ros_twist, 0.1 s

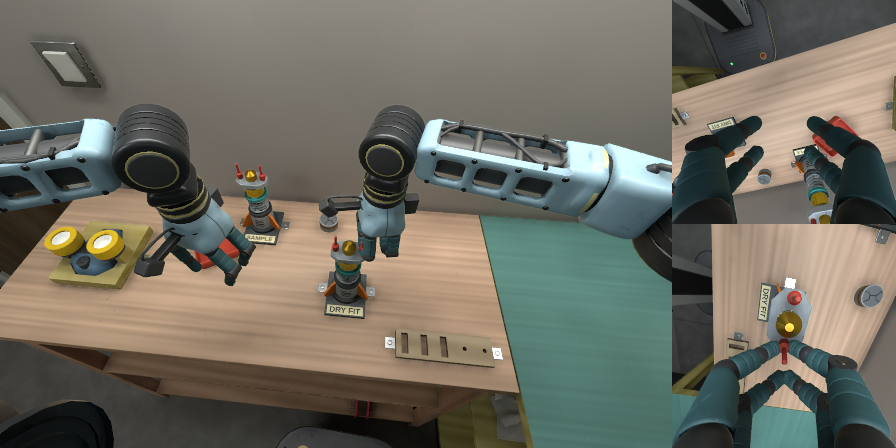R 435 -7 1023, 1 0 -100, 97 25 1, 4, tips 18 -10 130, 19 10 131, -19 5 130, -19 -5 130. L 345 231 1056, 0 0 -100, 23 97 0, 46, tips 19 31 131, 19 -31 131, -19 -31 131, -19 31 131. Base. Camera 125 12 1479, 60 9 -79, 15 -99 0

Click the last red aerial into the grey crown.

right_twist: {linear: {x: 0.006, y: 0.002, z: 0.027}, angular: {x: 0.00, y: 0.00, z: 0.00}}
right_gripper: {position: 0.000}
right_thumb: {thumb_x: 0.000, thumb_y: 0.000, thumb_z: 0.000}
right_index: {index_x: 0.000, index_y: 0.000, index_z: 0.000}
right_middle: {middle_x: 0.000, middle_y: 0.000, middle_z: 0.000}
right_ring: {ring_x: 0.000, ring_y: 0.000, ring_z: 0.000}
left_twist: {linear: {x: 0.004, y: 0.003, z: -0.002}, angular: {x: 0.00, y: 0.00, z: 0.00}}
left_gripper: {position: 0.046}
left_thumb: {thumb_x: 0.000, thumb_y: 0.000, thumb_z: 0.000}
left_index: {index_x: 0.000, index_y: 0.000, index_z: 0.000}
left_middle: {middle_x: 0.000, middle_y: 0.000, middle_z: 0.000}
left_ring: {ring_x: 0.000, ring_y: 0.000, ring_z: 0.000}
cmd_vel: {linear: {x: 0.000, y: 0.000}, angular: {z: 0.00}}
